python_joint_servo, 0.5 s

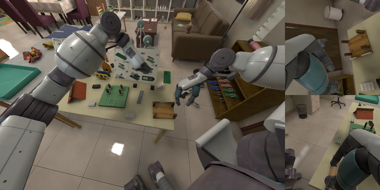R joints 117 111 -108 136 117 -61 -34, 303 -362 201, -35 21 -91, 58 81 -4, 14, tips 21 34 153, 23 82 155, 9 54 93. L joints 91 7 -63 92 105 -87 -116, 564 -275 291, 10 -65 -75, 99 -2 15, 14, tips 21 -34 153, 23 -82 155, 8 -54 93. Torso joints 463. Base. Head -30 55. Camera 188 -36 651, 50 -29 -82, -50 -87 0
right.servo_j([2.041, 1.941, -1.889, 2.369, 2.048, -1.067, -0.592])
right.gripper.move(0.014)
right.move_thumb(0.021, 0.034, 0.153)
right.move_index(0.023, 0.082, 0.155)
right.move_middle(0.009, 0.054, 0.093)
left.servo_j([1.597, 0.122, -1.096, 1.609, 1.829, -1.522, -2.028])
left.gripper.move(0.014)
left.move_thumb(0.021, -0.034, 0.153)
left.move_index(0.023, -0.082, 0.155)
left.move_middle(0.008, -0.054, 0.093)
torso.move(0.463)
base.move(0.000, 0.000, 0.000)
head.move(-0.525, 0.959)

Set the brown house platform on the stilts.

right.servo_j([2.013, 1.919, -1.935, 2.352, 2.027, -1.012, -0.625])
right.move_index(0.023, 0.083, 0.155)
left.servo_j([1.492, 0.045, -1.198, 1.506, 1.924, -1.697, -2.257])
left.move_thumb(0.021, -0.033, 0.153)
